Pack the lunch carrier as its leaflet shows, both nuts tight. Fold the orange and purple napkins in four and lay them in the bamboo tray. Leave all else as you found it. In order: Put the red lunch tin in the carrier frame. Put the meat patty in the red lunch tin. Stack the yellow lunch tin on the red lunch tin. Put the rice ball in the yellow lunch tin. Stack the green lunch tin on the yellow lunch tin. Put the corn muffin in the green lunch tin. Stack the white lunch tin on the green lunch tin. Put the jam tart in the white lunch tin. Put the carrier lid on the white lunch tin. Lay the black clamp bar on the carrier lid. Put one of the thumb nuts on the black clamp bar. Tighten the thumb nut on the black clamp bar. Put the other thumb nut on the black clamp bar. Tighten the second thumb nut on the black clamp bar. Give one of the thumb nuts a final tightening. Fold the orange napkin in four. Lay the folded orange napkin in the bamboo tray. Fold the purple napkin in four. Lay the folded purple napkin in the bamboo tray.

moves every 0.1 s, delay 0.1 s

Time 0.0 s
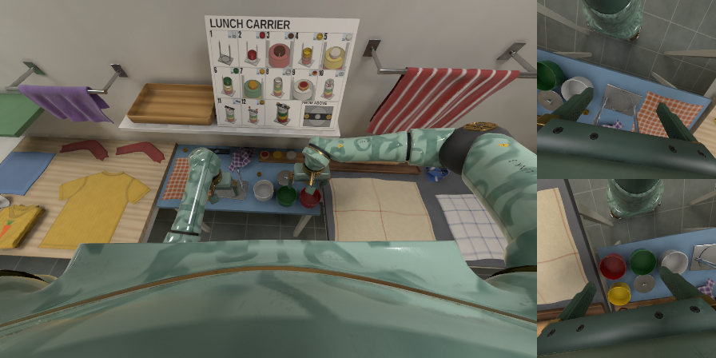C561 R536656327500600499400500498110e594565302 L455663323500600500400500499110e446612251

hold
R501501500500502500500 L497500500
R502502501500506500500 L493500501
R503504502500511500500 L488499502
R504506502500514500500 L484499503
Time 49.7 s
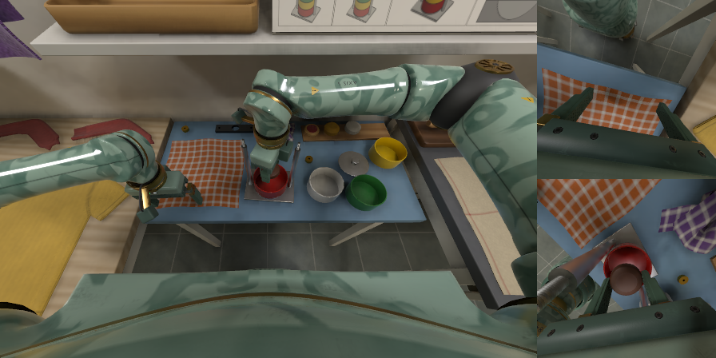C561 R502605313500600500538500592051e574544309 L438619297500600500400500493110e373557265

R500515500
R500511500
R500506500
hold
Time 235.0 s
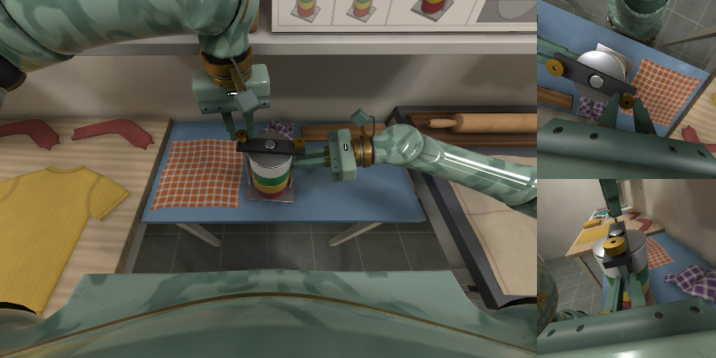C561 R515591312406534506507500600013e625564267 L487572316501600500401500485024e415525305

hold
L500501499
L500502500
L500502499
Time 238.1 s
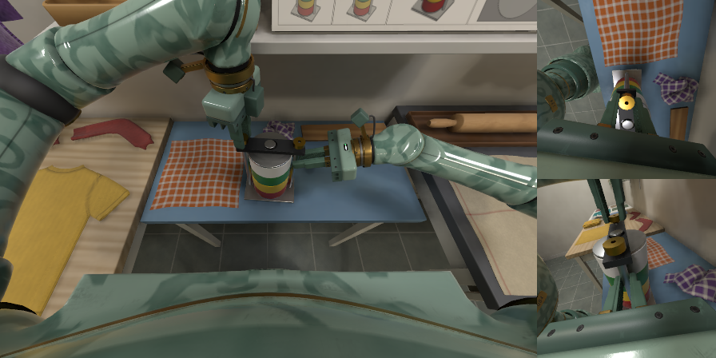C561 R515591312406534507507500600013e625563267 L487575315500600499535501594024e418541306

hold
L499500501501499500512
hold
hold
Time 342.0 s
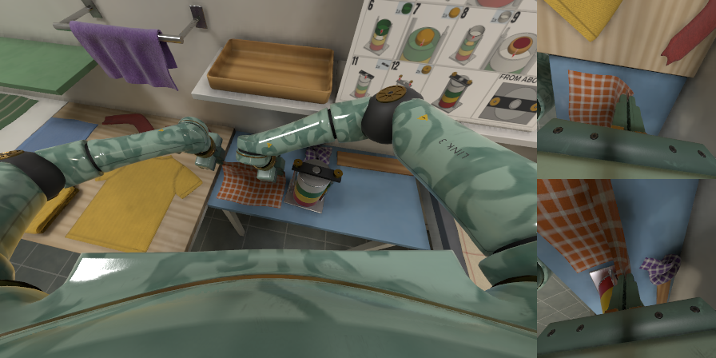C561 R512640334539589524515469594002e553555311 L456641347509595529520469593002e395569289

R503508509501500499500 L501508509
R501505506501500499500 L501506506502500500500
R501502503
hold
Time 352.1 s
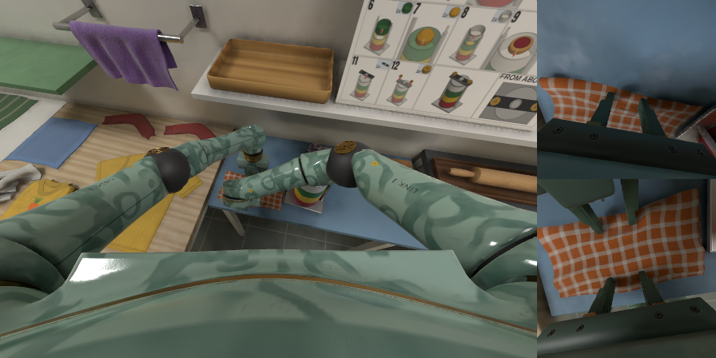C561 R482665316505596529599500484043e541575300 L486665340498598480599499484042e448579299

R500501500
hold
hold
R500501500500500500497 L499503499500500500497
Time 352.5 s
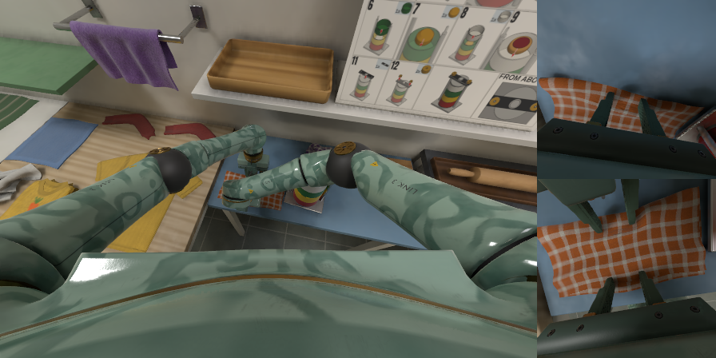C561 R482665316505596529599500484043e541575300 L486665341497598481599500484043e449579299

hold
R500501500500500500497 L500503499500500499497
hold
R501501500500500500497 L500503499500500499497
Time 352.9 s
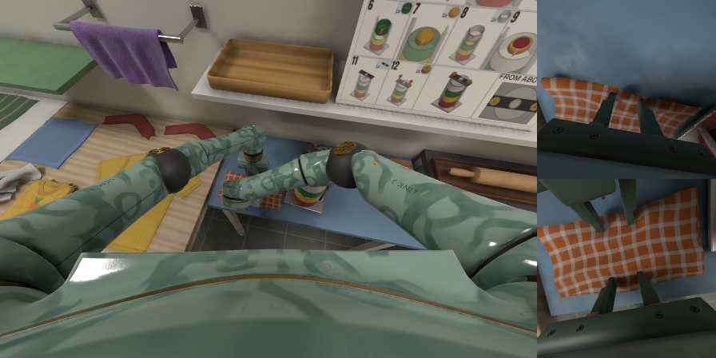C561 R482665316505596529599500484037e541575300 L486665341497598481599500484038e448579299

hold
R501501500500500500497 L500503499499500500497
hold
R500501500499500500497 L501503499500500499497
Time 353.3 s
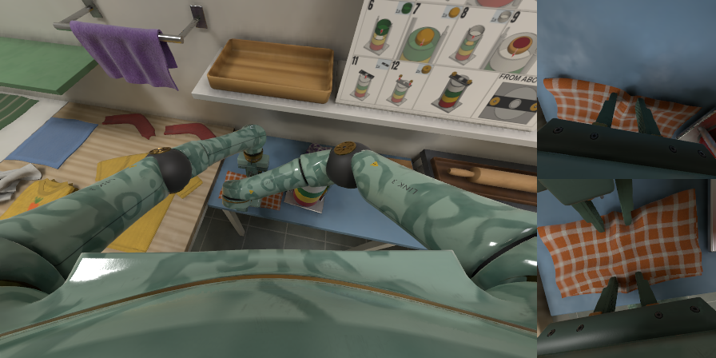C561 R482665316505595529599500484031e541575300 L486665341496598481599500484033e449579299

hold
R500501500500500500497 L500503499500500499497
hold
R501501500500500500497 L500503499500500500497
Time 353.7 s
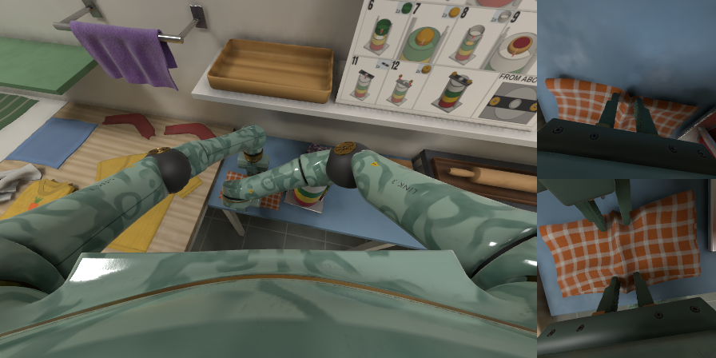C561 R482665316505596529599500484026e541575300 L486665341497598481599500484027e448579299

hold
R500501500500500500497 L500503499499500499497
hold
R500501500499500500497 L501503499500500499497
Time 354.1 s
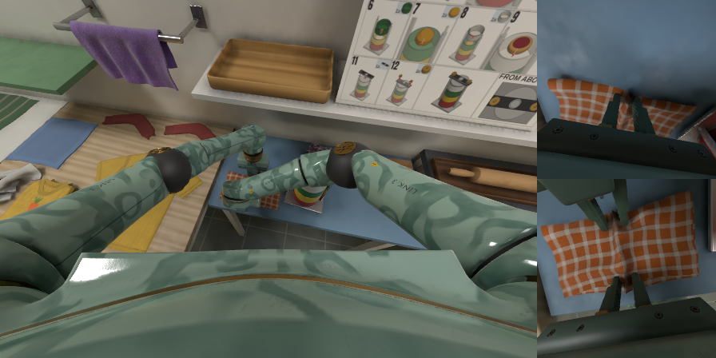C561 R482665317505595529599500484020e541575300 L486665341497598481599500484022e449579299

hold
R501501500500500500497 L500503498500500500497
hold
R501501500500500500497 L500503499500500500497
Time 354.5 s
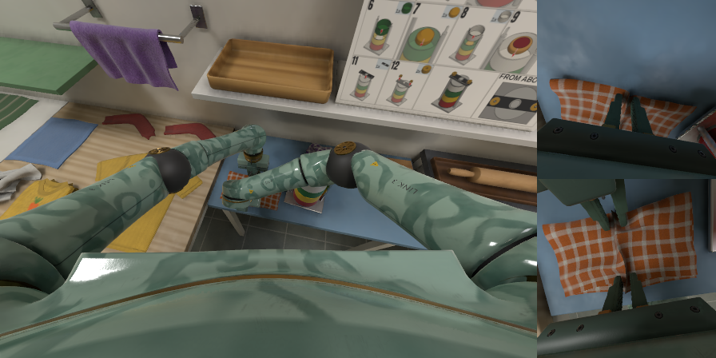C561 R482665316505596529599500484014e541575300 L486665341497598481599500484016e448579299

hold
R500501500500500500497 L500503499499500499497
hold
R500501500499500500497 L500503498500500500497
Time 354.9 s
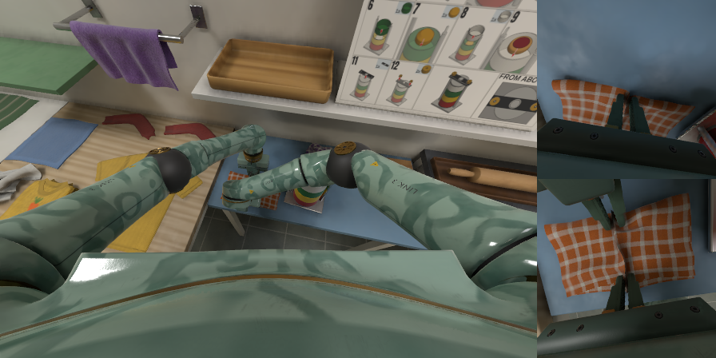C561 R482665317505595529599500484007e541575300 L486665341497598481599500484012e449579299

hold
L500503499500500500497
hold
hold
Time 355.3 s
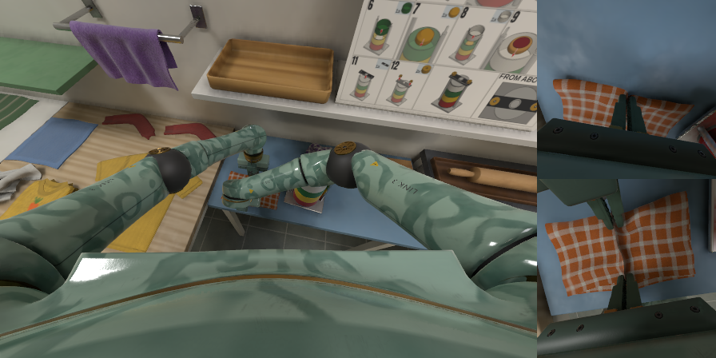C561 R482665316505596529599500484003e541575300 L486665341497598482599500484005e448579299

R501501500500500500507
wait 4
R500499500500500500492 L500501499499500500497
R500497500 L500498498
R500492499 L499493498
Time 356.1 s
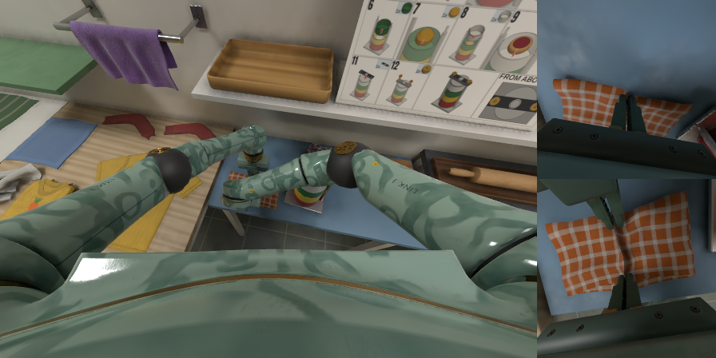C561 R482665316505596529599500484003e542575300 L486665341497598481599500484004e449579299

R500488498 L499489498
R500488497 L499487498501499499500
R500488497 L499487497
R500488496500498500500 L499488496500498500500
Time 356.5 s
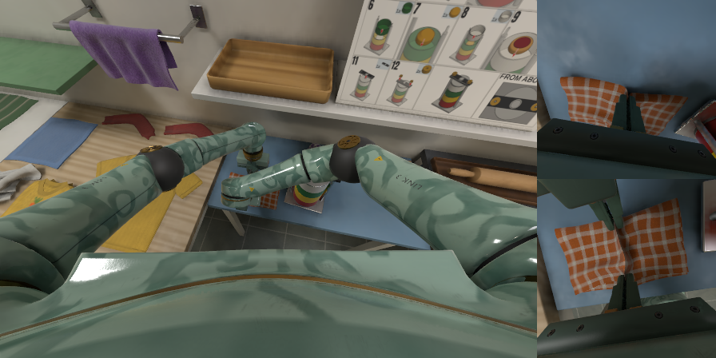C561 R482661316504596529599500484003e543573302 L486661340497598481599500484003e443579300

R501489494500496499500 L498489495499496500500
R502489493500494499500 L495489493499493500500
R502490492500491500500 L494489491500491500500e480494503
R502490491500488500500 L493490490500489500500e479494501
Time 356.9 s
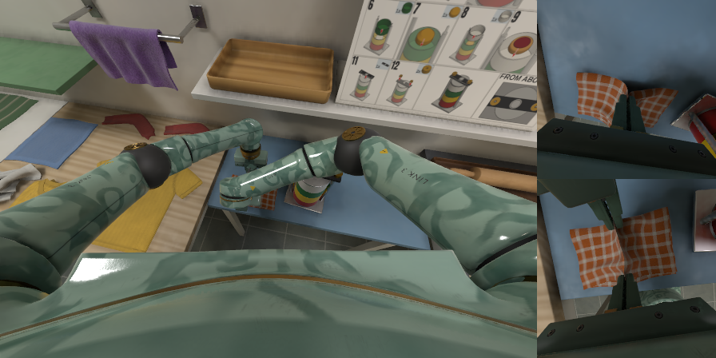C561 R482656313503596529600499490003e544569304 L485656338499598481600500491003e436577300

R503490490500487500500 L492490490499488500500
R504490490500487500500 L492491490499487500500
R503491491500487500500 L492491491499486500500
R503491493500487500500 L492490491499487500500
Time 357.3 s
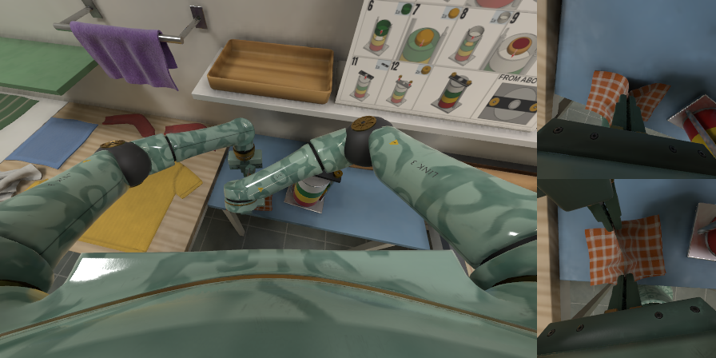C561 R484652309497596529600500509003e548565307 L481652334502598481600500509003e427576300

R503491494499487500500 L492490491500488500500
R503490494500487500500 L493491491500487501500
R503490494500487500500 L493491491499486500500
R504491495500486500500 L492490491499486500500
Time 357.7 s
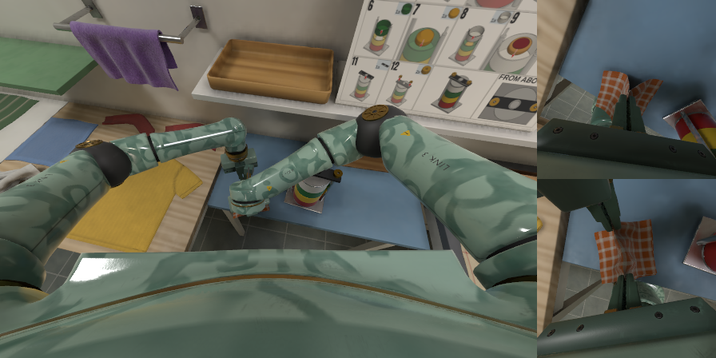C561 R485648307492596528596500527003e551561309 L478648330505598482597500526003e418574299

R504491495500486500500 L492490491500486500500
R503491497500486500500 L492491491500486500500
R503491497500485499500 L492491491500486500500
R503491499500485500500 L493491492499486500500
